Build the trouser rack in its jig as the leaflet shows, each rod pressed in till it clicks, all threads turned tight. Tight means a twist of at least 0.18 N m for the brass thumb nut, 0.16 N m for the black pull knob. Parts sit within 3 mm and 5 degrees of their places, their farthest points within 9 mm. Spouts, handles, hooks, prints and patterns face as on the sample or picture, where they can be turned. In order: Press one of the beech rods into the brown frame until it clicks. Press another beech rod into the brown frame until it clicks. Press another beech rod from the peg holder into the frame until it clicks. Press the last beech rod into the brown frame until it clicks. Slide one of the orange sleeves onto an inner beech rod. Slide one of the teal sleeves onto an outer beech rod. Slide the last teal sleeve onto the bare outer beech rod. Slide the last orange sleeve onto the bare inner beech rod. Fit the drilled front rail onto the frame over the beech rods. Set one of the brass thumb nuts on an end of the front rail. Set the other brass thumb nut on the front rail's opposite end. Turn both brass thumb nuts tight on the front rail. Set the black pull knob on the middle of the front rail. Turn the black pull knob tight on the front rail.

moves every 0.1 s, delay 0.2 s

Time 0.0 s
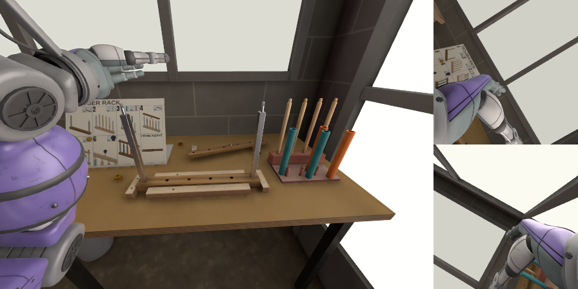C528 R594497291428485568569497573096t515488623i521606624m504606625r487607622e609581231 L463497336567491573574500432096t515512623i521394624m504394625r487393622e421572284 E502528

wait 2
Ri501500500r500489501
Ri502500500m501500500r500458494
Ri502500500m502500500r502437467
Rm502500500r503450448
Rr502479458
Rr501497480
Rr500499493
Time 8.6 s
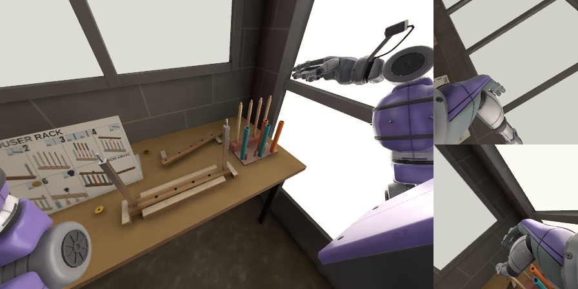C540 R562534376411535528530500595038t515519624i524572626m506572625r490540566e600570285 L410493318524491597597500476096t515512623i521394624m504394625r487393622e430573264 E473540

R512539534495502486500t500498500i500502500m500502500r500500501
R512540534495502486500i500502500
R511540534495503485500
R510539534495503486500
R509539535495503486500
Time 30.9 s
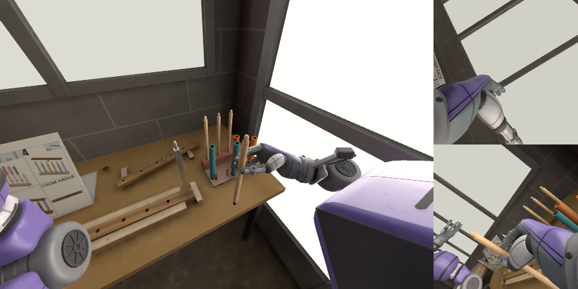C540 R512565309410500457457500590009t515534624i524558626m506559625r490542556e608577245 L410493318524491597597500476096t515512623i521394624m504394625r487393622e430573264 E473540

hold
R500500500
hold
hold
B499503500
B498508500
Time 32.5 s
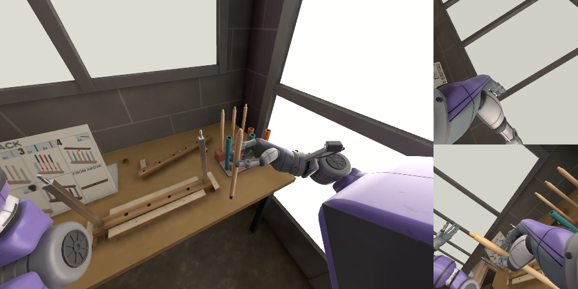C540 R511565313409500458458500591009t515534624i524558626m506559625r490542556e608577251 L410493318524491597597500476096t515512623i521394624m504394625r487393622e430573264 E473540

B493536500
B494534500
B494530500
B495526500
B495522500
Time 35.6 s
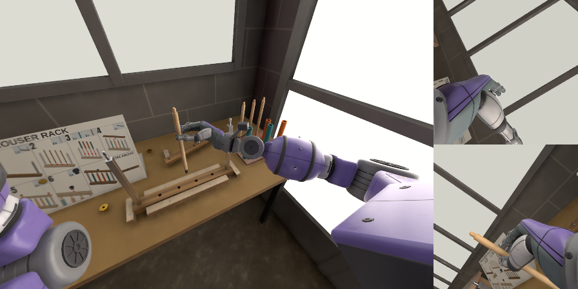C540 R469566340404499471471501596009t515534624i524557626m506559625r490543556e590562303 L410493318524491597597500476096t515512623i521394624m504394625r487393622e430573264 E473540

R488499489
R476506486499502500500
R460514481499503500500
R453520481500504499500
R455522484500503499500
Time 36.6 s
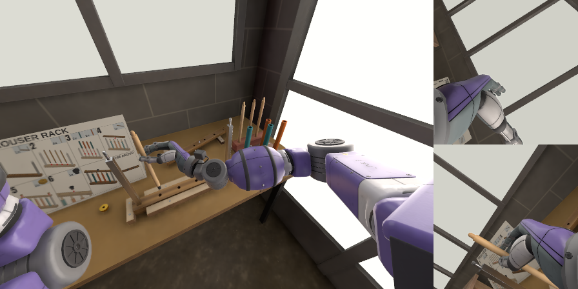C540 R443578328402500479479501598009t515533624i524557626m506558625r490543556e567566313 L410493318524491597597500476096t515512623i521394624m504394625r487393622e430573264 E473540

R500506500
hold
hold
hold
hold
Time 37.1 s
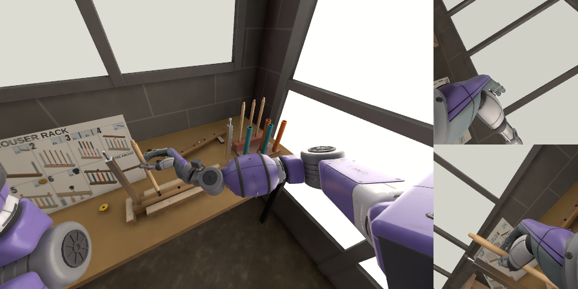C540 R442583328402500479479501598009t515533624i524557626m506558625r490543556e565570312 L410493318524491597597500476096t515512623i521394624m504394625r487393622e430573264 E473540

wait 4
R501501499
R501503498
R502504497
R501505498
R501505499
R500504500
R500504500
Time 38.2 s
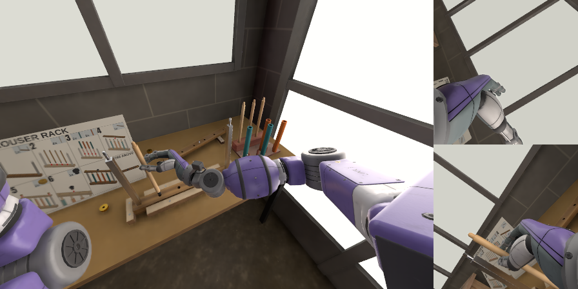C540 R443585327402500479479501598009t515533624i524557626m506558625r490543556e566571311 L410493318524491597597500476096t515512623i521394624m504394625r487393622e430573264 E473540

R500504500
hold
R500501500
hold
hold
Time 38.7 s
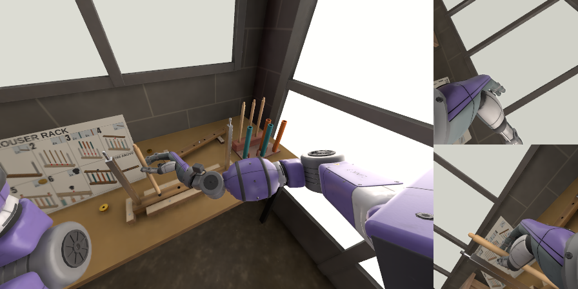C540 R443587327402500479479501598009t515533624i524557626m506558625r490543556e566572310 L410493318524491597597500476096t515512623i521394624m504394625r487393622e430573264 E473540

R500502500t503515495i498493497m500495498
R500503501t504524491i497488495m500490496r500500501
R500504502t505530487i497485493m499487494
R500504502
R500505501i497484493m499486493r500500499
R499504501t505530487
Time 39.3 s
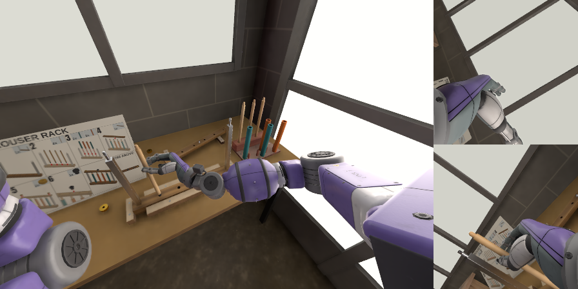C540 R443588327402500479479501598007t515535624i524557625m506558625r490543557e565573310 L410493318524491597597500476096t515512623i521394624m504394625r487393622e430573264 E473540

R499503501
R500503501
R501503501
R500503501
R500505500
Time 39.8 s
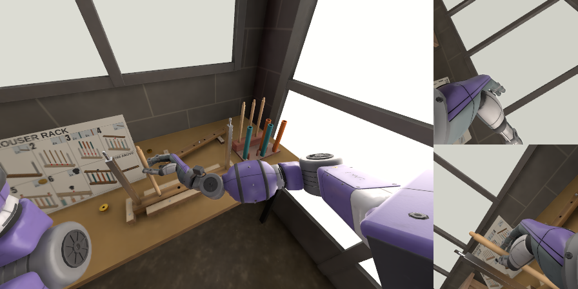C540 R442590328402500479479501598007t515535624i524557625m506557625r490543556e565574309 L410493318524491597597500476096t515512623i521394624m504394625r487393622e430573264 E473540

R500508500
R500508500
R500510500
R501511500
R501511500499500499500
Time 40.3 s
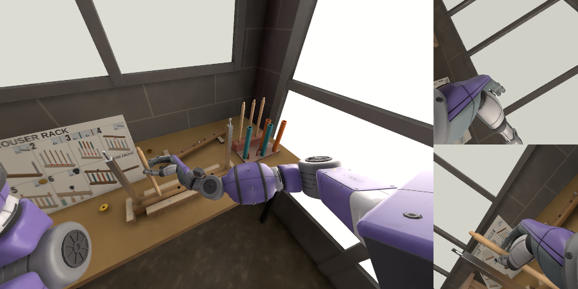C540 R442592328402499479479501598007t517535624i525557625m506558625r490543556e564576309 L410493318524491597597500476096t515512623i521394624m504394625r487393622e430573264 E473540

Rt501529486i495483493m499487494
hold
R501505500
R501500500t499528487
R501500500
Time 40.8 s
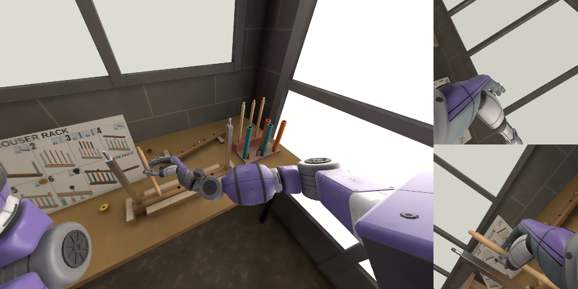C540 R442592328402499479479500598007t518536624i523558626m506558625r490543556e564577308 L410493318524491597597500476096t515512623i521394624m504394625r487393622e430573264 E473540

hold
R501501500
hold
Rt500521491i499487495m500489495
Rt500507498i500495499m500496499
Rt500499500i500501500m500501500
Rt500499500i499501500m500501500
Rt500499500i499502500m500502500
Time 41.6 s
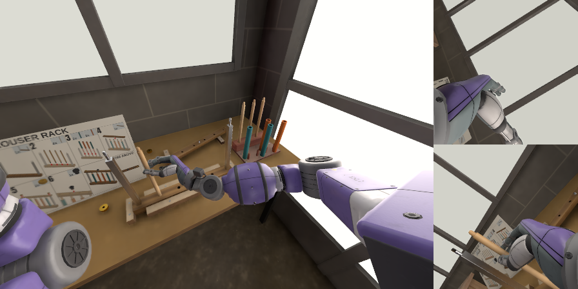C540 R442592328402500479479501598009t517535624i523558626m506559626r490543556e565576309 L410493318524491597597500476096t515512623i521394624m504394625r487393622e430573264 E473540

Rt500499500i499502500m500502500
Rt499495499i500506499m500505499r500499502
Rt499489500i501511499m500510499r500499505
Rt499490500r500499505
Rr500499506
Rt499498500m501502500r500499505
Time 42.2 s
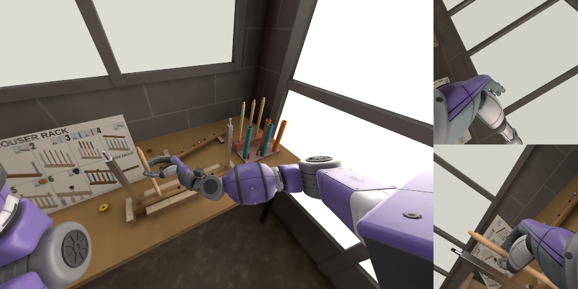C540 R442592328402500479479502598022t516528624i522566625m506566625r490542558e565576308 L410493318524491597597500476096t515512623i521394624m504394625r487393622e430573264 E473540

Ri501500500r500499504
hold
hold
R501499500r500500501
R507495502
R514489503
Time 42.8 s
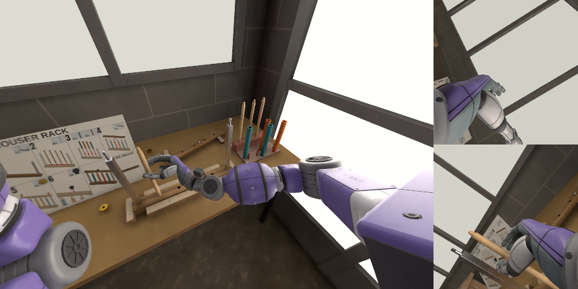C540 R442592328402500479479502598034t515522624i524571625m507571625r490540565e565576308 L410493318524491597597500476096t515512623i521394624m504394625r487393622e430573264 E473540

R519479505
R522468508500500502500
R520459514502501504500
R517454519503502506500
R515449523503502508500
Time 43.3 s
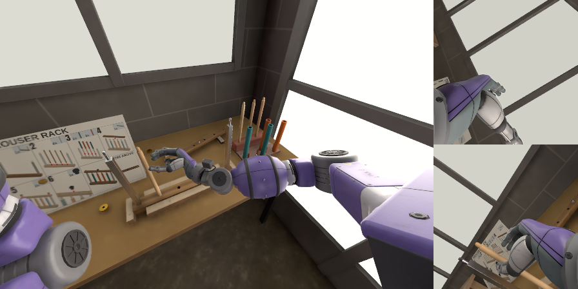C540 R450583330402499480480501598034t515522624i524571625m507571625r490540566e573570309 L410493318524491597597500476096t515512623i521394624m504394625r487393622e430573264 E473540

R514451524503502509500
R514449525503503510500
R513452524503503509500
R513451524503503509500e504487503
R513450525503503509500e502487504
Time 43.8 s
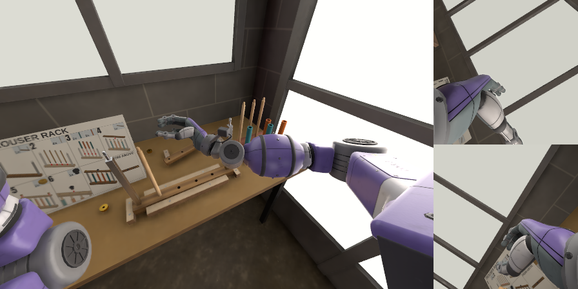C540 R459555343403485484485493599034t515522624i524571625m507571625r490540566e580561310 L410493318524491597597500476096t515512623i521394624m504394625r487393622e430573264 E473540

R514450525503503510500e500490504
R513452524503502509500e499492504
R513451525504502509500e496492505
R514450525504503509500e495493505
R516453525503504508500e495493505
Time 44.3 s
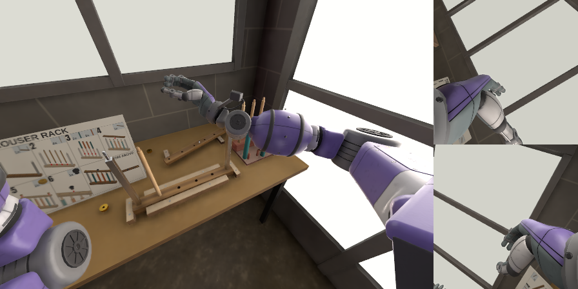C540 R466529356405470486490485598034t515522624i524571625m507571625r490540566e580555312 L410493318524491597597500476096t515512623i521394624m504394625r487393622e430573264 E473540

R519454527503504507500e497492504
R526460529503505504500
R533468531502506501500
R541481531501507496500
R547491530501509491500
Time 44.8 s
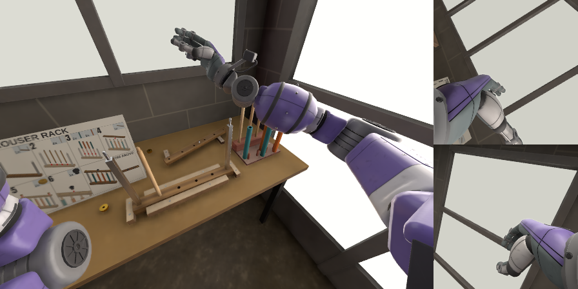C540 R474507369409461490498479598034t515522624i524571625m507571625r490540566e579552314 L410493318524491597597500476096t515512623i521394624m504394625r487393622e430573264 E473540

R550503528500510487500
R550511526500509486500
R550517524499509484500
R549521524499510483500
R550518523499510483500
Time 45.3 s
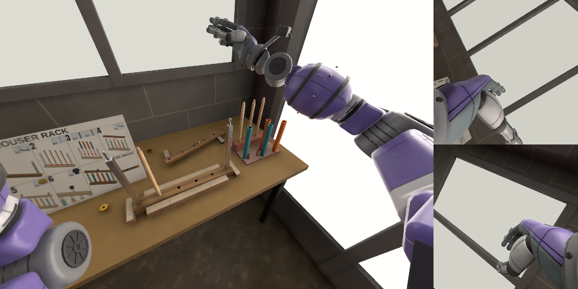C540 R500505385402479505510477597034t515522624i524571625m507571625r490540566e591548307 L410493318524491597597500476096t515512623i521394624m504394625r487393622e430573264 E473540

R549520523499509483500
R548518522499509484500
R547519522499510483500
R547520522499510483500
R546521522498509483500
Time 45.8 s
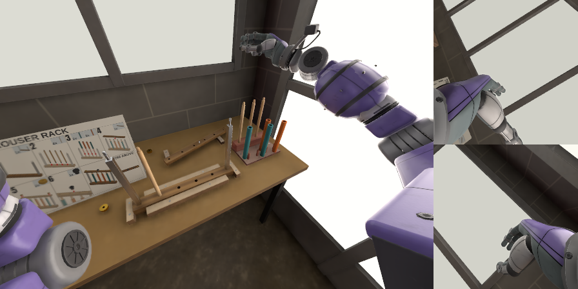C540 R523515397402506520518475595034t515522624i524571625m507571625r490540566e597546302 L410493318524491597597500476096t515512623i521394624m504394625r487393622e430573264 E473540

R543526521496509483500
R540531519495509483500
R534537516494508483500
R529541514492508484500
R522546511490508484500
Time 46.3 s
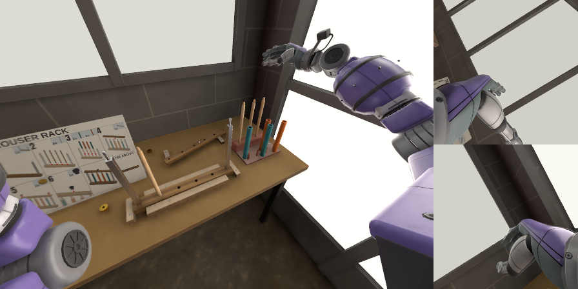C540 R547529408413536534525473593034t515522624i524571625m507571625r490540566e600543300 L410493318524491597597500476096t515512623i521394624m504394625r487393622e430573264 E473540

R516549509488507485500
R510551506487507486500e495501505
R507553504486506487500e493502506
R505553503486506487500
R503554502486506488500
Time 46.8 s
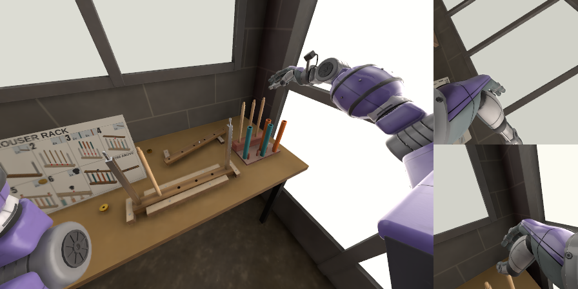C540 R558555414432564535531483594034t515522624i524571625m507571625r490540566e598543302 L410493318524491597597500476096t515512623i521394624m504394625r487393622e430573264 E473540

R502550502487506489500
R503543502489505490500
R502530502492503492500
R501520501495502495500
R500510500
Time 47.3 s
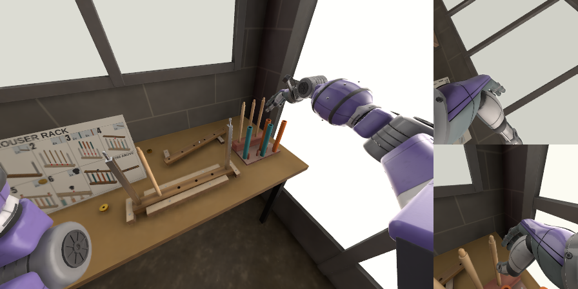C540 R561583414451584522539498592034t515522624i524571625m507571625r490540566e590548308 L410493318524491597597500476096t515512623i521394624m504394625r487393622e430573264 E473540

R500504500499500499500
hold
R500499500
hold
hold
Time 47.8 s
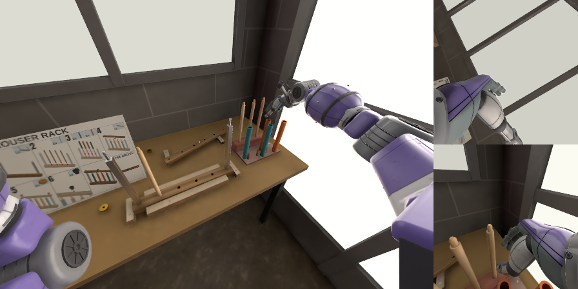C540 R561587414454587520539500592034t515522624i524571625m507571625r490540566e589549308 L410493318524491597597500476096t515512623i521394624m504394625r487393622e430573264 E473540

hold
R495506503
R489513505t500502500i500498500m500498500
R486515506t500504500i500496500m500496500
R488512505i500496500m500496500
R490509504t500503500i500496500m500496500
R491507503t500503500i500496500m500497500
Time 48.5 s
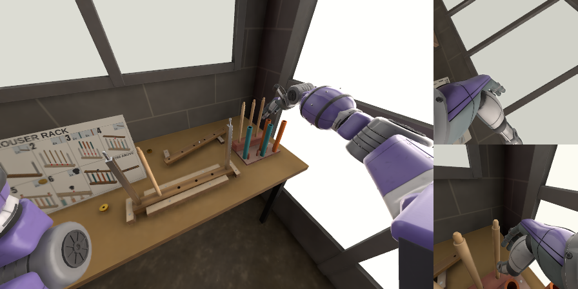C540 R558591416454587520539500592030t515524624i524569625m507569625r490540566e586551310 L410493318524491597597500476096t515512623i521394624m504394625r487393622e430573264 E473540

Rt500503500
R498501501i500499500
Rt500506499i499498499m500497499r500500497
R500500500t500503500i500496500m500496500r500499500
Rt500503501r500500501
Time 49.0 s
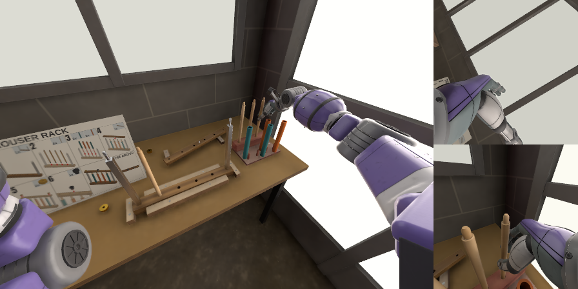C540 R555594417454587520539500592021t515528624i524564625m506565625r490540566e583552311 L410493318524491597597500476096t515512623i521394624m504394625r487393622e430573264 E473540

Rt500502501m500497501
Rt500503500i500496500m500496500
Rt500505500i500496500m500495500
Rt500505500i500496500m500495500
Rt499500500i500495500m500501500
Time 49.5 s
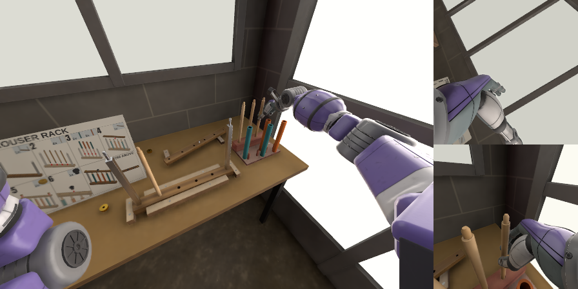C540 R554594417454587520539500592011t515533625i524559625m507559625r490540566e583552311 L410493318524491597597500476096t515512623i521394624m504394625r487393622e430573264 E473540

Rt500505498i499499499m500498498r500500499
Rt500509497i499498499m499496498r500500497
Ri499499499m500497499
Rt500506498r500500497
Rm500497499r500500497
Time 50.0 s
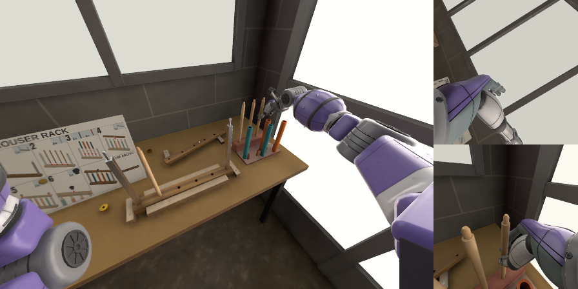C540 R555594417454587520539500592008t515535624i524557625m506558625r490540564e583552311 L410493318524491597597500476096t515512623i521394624m504394625r487393622e430573264 E473540

Rr500500497
Rr500501498
Rr500501498
R500495500
R501487500i500497499
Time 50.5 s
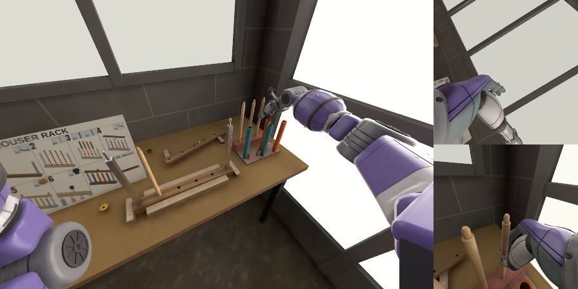C540 R555594417454587520539500592008t515535624i524558625m506558625r490541560e583552311 L410493318524491597597500476096t515512623i521394624m504394625r487393622e430573264 E473540

R502475500
R503464500
R497456504t501507498r500501499
R486453512500498500500
R472456516500496499500i499497499e470478520
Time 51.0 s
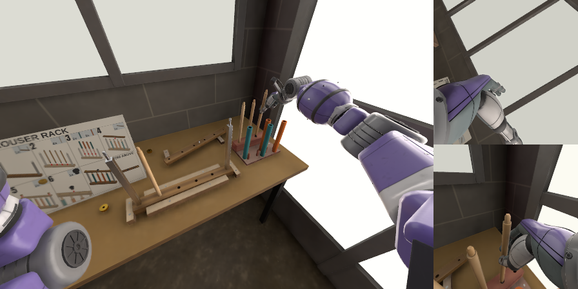C540 R555580418454587520539500592008t515535624i524557625m506558625r490542559e583547312 L410493318524491597597500476096t515512623i521394624m504394625r487393622e430573264 E473540

R462459516500495499500
R456465507500494499500m500496498
R451473495500493499500t501505499i499498499m500497499
R452485482501494498500
R455495471501494499500r500499501
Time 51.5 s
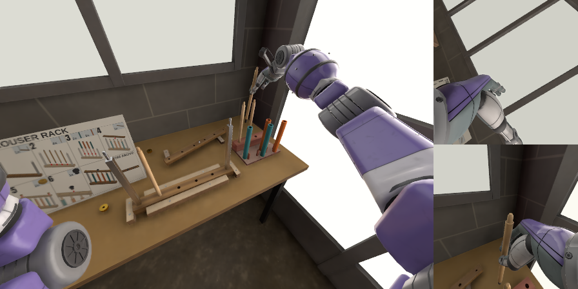C540 R535560422454587515530500595008t515535624i524557625m507558625r490542558e569538320 L410493318524491597597500476096t515512623i521394624m504394625r487393622e430573264 E473540

R459503462500495499500t500506498i500497499
R462508458499495499500t500507498m499496498r499500500e519507491
R462511456499495500500r500501499e516507492
R464512457499495500500i499496499e512508493
R463512456500495500500r500500499
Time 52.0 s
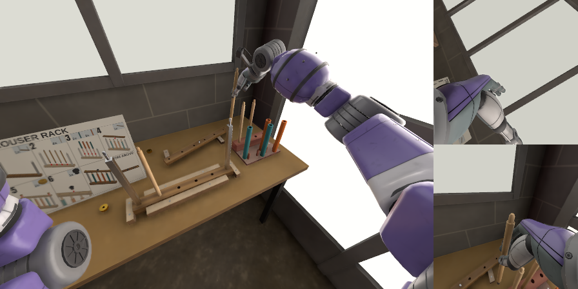C540 R514561403454588512522498598008t516535624i524557625m506558625r490542559e576543317 L410493318524491597597500476096t515512623i521394624m504394625r487393622e430573264 E473540

R463513455499495499500
R464512456499495499500
R464511457499495499500
R464511457500495499500
R463512456500495500500t500506498i499497499m500497499e488505504
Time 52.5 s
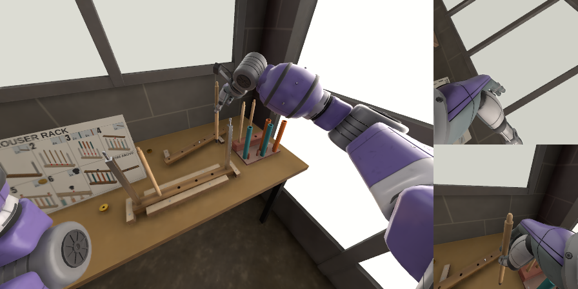C540 R497567382455589509514498599008t515535624i524557625m506558625r490542558e578546316 L410493318524491597597500476096t515512623i521394624m504394625r487393622e430573264 E473540

R464512457499495500500t500505499i499498499m500498499
R463511456499494499500r500500501
R463512456499495499500
R462511456500495499500
R464511458500495499500
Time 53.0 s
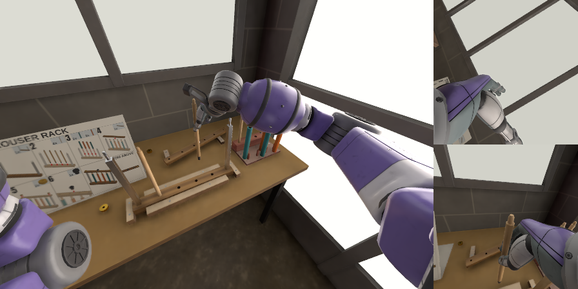C540 R478573359455589504505498600008t515534625i523557625m506558625r490542558e571550318 L410493318524491597597500476096t515512623i521394624m504394625r487393622e430573264 E473540

R467511460500495499500e471508505
R472513466e475508503
R480516476500498500500e481509500
R488518486499498500500
R495519494
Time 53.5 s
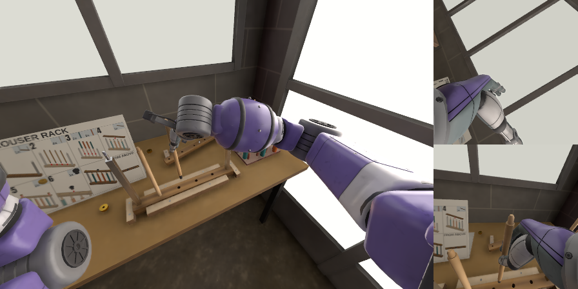C540 R461579339456590502499497600008t515535625i523557625m506558625r490542559e557556320 L410493318524491597597500476096t515512623i521394624m504394625r487393622e430573264 E473540

R498514498
hold
hold
hold
hold
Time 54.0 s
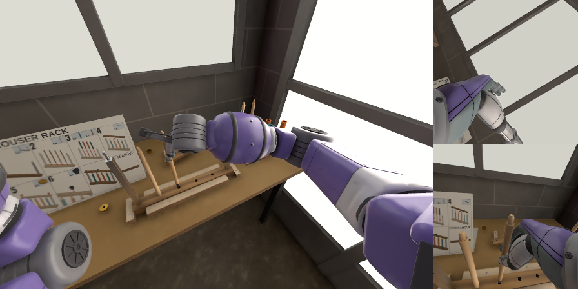C540 R459586336456590500497498600008t515535625i523557625m506558625r490542559e554560319 L410493318524491597597500476096t515512623i521394624m504394625r487393622e430573264 E473540

hold
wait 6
R500502500
R500504500
R501505500
R501504499t499505498r500499501
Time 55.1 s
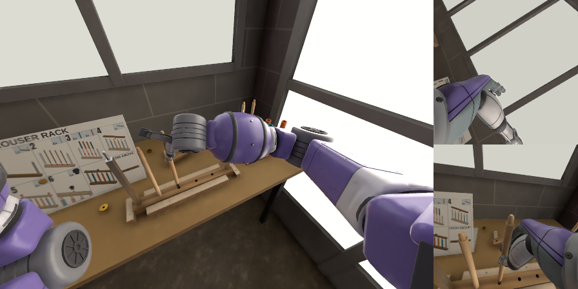C540 R459586337456590500497498600008t515535625i523557625m506558625r490542559e554560319 L410493318524491597597500476096t515512623i521394624m504394625r487393622e430573264 E473540

R500504499
R500504500
R500505500
R500504500
hold
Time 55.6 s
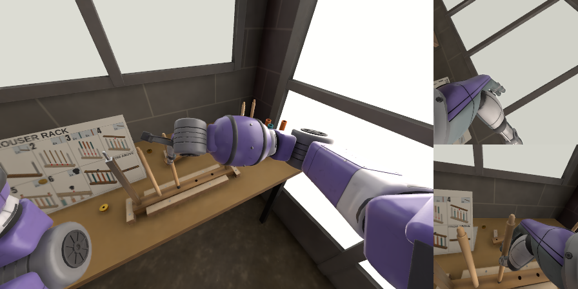C540 R459589336456590500497498600008t514535624i523557625m506558625r490541560e555562318 L410493318524491597597500476096t515512623i521394624m504394625r487393622e430573264 E473540

R500500500501500500500
R500500500
Rt500506499
Rt500508498i500496499m500496499
R500502500t501516495i499492498m500492497
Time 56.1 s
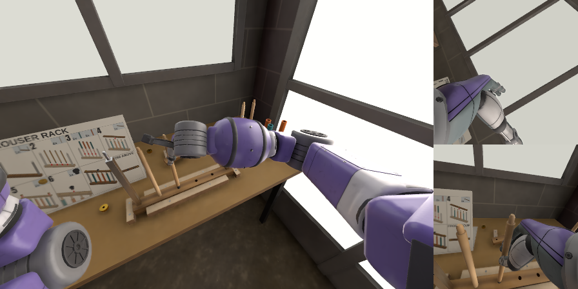C540 R459589337456590501497497600008t514535624i523557625m506558625r490541560e555562318 L410493318524491597597500476096t515512623i521394624m504394625r487393622e430573264 E473540

R500504500t503524491i498488496m500488495r500501499
R500505500t503525490i498488495m500488494r500501498
R500504500m499487494r500501498
R500504500r500501498
R500504500t502521492i497491496m499489495r500501498
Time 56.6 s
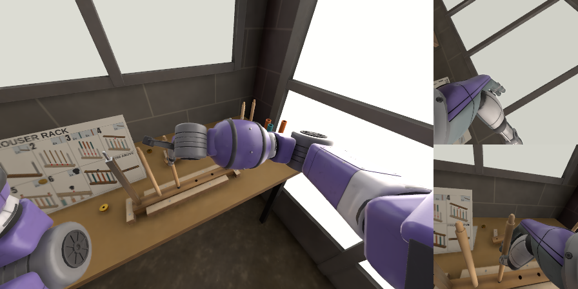C540 R459591337456590501497498600006t515536624i524556625m507558625r490542558e555563318 L410493318524491597597500476096t515512623i521394624m504394625r487393622e430573264 E473540

R500504500
R500503500
R500502500
R500503500
R500505500
